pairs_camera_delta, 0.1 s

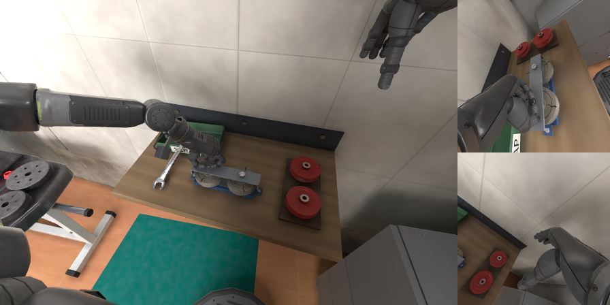R 252 -150 340, 2 68 73, 24 -71 66, 96, tips 15 -12 123, 21 106 124, 4 106 125, -13 107 122, -28 104 102. L -61 47 607, 1 68 73, -100 8 -5, 5, tips 17 -33 106, 18 -60 108, 7 -45 62, -10 -42 56, -22 -42 51. Base. Head 14 46. Camera 1415, -2 -68 -73

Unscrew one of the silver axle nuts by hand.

R: position x=+0 y=+0 z=+1 | L: position x=+0 y=+0 z=+0 rotation rx=-0.3 ry=-8.2 rz=-9.0 grip=-5 thumb thumb_x=+1 thumb_y=-3 thumb_z=-2 index index_x=+1 index_y=+7 index_z=-3 middle middle_x=+0 middle_y=+1 middle_z=+0 ring ring_x=+0 ring_y=+0 ring_z=+0 little little_x=+0 little_y=+0 little_z=+0 | base forward=+0 left=+0 turn_left=+0.0
